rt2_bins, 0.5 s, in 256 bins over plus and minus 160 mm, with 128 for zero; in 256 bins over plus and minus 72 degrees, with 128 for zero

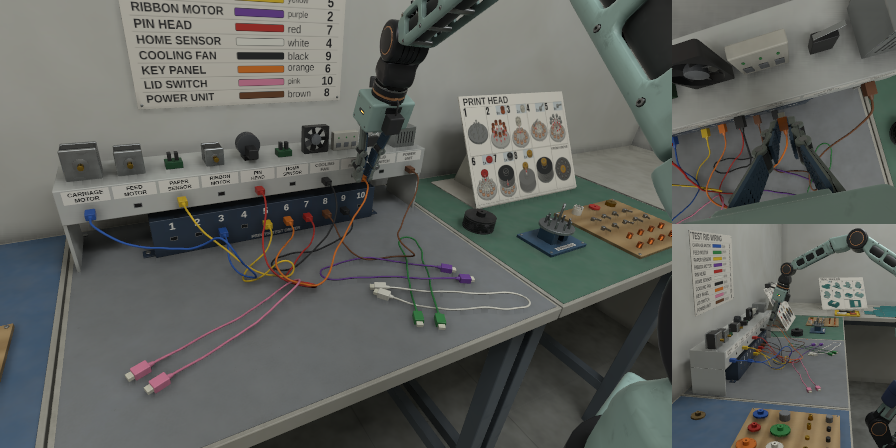R 664 -321 945, 31 -7 -95, -22 -98 0, 15. Base. Camera 86 258 1263, 66 -58 -49, -63 -77 6

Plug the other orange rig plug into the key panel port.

0 138 125 123 129 129 128 255 128 128 128
